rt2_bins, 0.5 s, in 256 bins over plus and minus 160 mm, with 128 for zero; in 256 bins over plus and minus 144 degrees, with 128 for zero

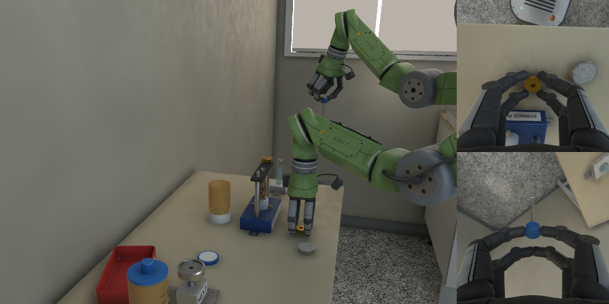R 536 -414 250, 31 -15 -94, 43 90 0, 17, tips 19 -16 131, 18 17 131, -18 5 130, -18 -6 130. L 425 34 17, -1 0 -100, -22 98 0, 14, tips 18 15 147, 18 -15 146, -18 -14 146, -18 15 147. Base. Camera 119 940 519, 47 -83 -31, -87 -49 0

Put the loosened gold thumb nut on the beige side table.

0 128 128 128 128 128 128 250 128 128 128 128 128 128 128 128 128 128 128 128 129 127 127 128 128 128 213 128 128 128 128 127 127 128 127 127 128 128 128 128 128 128
